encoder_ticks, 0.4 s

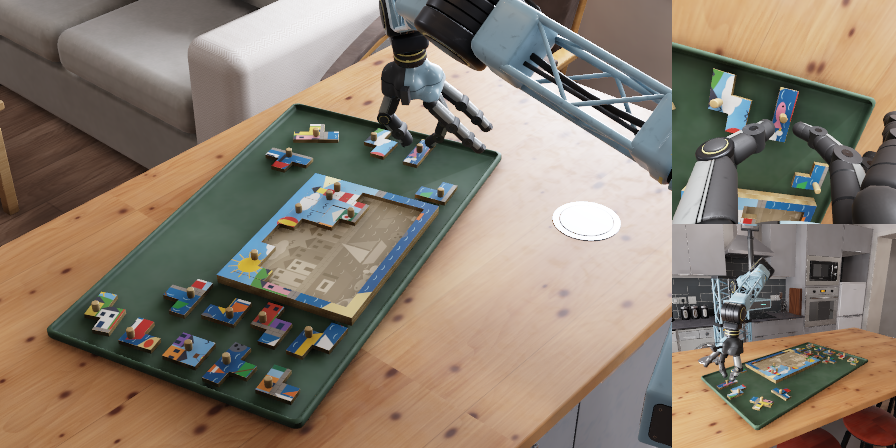R joints 14 74 -47 62 45 58 114, 753 -537 54, -5 -14 -99, -98 -17 7, 23, tips 0 -24 176, 30 124 157, 0 22 178, -30 122 160. Torso joints 724. Base. Camera 72 1161 1160, 37 -73 -58, -90 -44 -3
2205,2892,1513,2754,2556,2706,3341,23,0,-24,176,30,124,157,0,22,178,-30,122,160,724,0,0,2048

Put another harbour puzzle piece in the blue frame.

2219,2909,1518,2734,2559,2699,3343,10,0,-17,176,30,124,157,0,15,178,-30,125,157,725,0,0,2048
